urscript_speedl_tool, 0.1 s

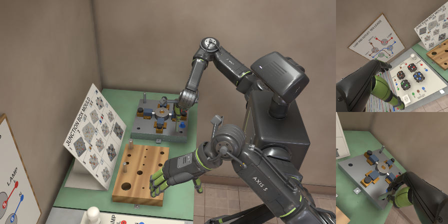R 78 1018 1203, 0 100 0, -13 0 99, 7, tips 15 36 124, 24 59 125, 6 58 125, -10 43 56, -22 41 51. L 46 702 545, 0 100 0, 100 0 -9, 96, tips 15 12 123, 21 -106 124, 4 -106 125, -13 -107 122, -28 -104 102. Base. Camera 1173, 2 63 77, 100 -3 0

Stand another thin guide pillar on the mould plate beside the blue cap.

speedl(in_tool([-0.062, 0.041, 0.026, 0.00, 0.03, 0.10]), a=5) # right
rq_move(255) # right
set_thumb([0.000, 0.000, 0.000]) # right
set_index([0.000, 0.000, 0.000]) # right
set_middle([0.000, 0.000, 0.000]) # right
set_ring([0.000, 0.000, 0.000]) # right
set_little([0.000, 0.000, 0.000]) # right
speedl(in_tool([0.000, 0.000, 0.000, 0.00, 0.00, 0.00]), a=5) # left
rq_move(0) # left
set_thumb([0.000, 0.000, 0.000]) # left
set_index([0.000, 0.000, 0.000]) # left
set_middle([0.000, 0.000, 0.000]) # left
set_ring([0.000, 0.000, 0.000]) # left
set_little([0.000, 0.000, 0.000]) # left
set_base([0.000, 0.000, 0.00])
